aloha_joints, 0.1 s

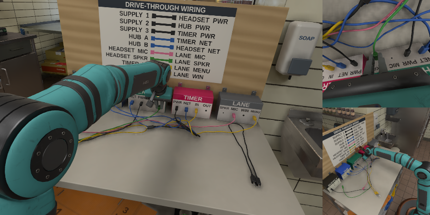R joints 26 12 88 7 50 -14, 815 -347 60, 48 -14 -87, 27 96 0, 12. Base. Camera -28 -227 490, 88 -14 -46, -12 -99 6
[0.456, 0.211, 1.542, 0.117, 0.870, -0.237, 0.11, 0.000, 0.000, 0.000]

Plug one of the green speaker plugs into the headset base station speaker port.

[0.456, 0.212, 1.547, 0.117, 0.863, -0.236, 0.00, 0.000, 0.000, 0.000]
